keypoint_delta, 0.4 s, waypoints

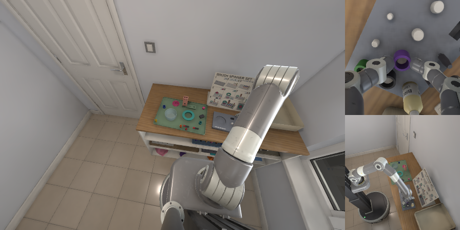R 589 806 454, -1 100 4, -23 -4 97, 23, tips 0 -25 176, 30 94 176, 0 22 178, -30 95 176. Base. Camera 1724, 0 83 56, 100 0 0

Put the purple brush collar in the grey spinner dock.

R501506499495499516502500488t500501499i500500500m500499499r500500500 B500500500
